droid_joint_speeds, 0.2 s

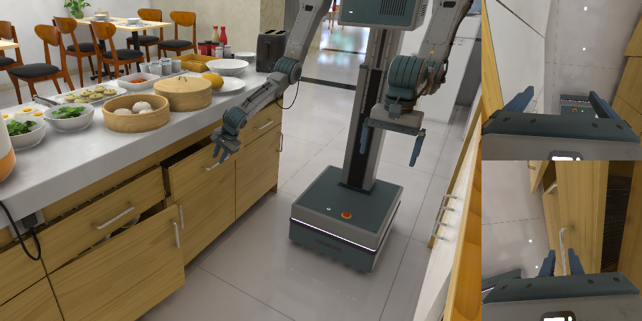R joints 26 6 50 -20 -76 3, 612 -395 630, 0 -41 -91, -1 -91 41, 25. L joints 44 0 63 0 -107 0, 724 240 883, 0 0 -100, 0 -100 0, 110. Torso joints 786. Camera 1570 365 1283, -73 -49 -48, -57 83 1

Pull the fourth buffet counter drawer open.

[0.20, 0.04, -0.63, -0.03, 0.42, 0.11, 0.77, -0.01, 0.00, 0.01, 0.00, -0.01, 0.00, 0.00, 0.000]
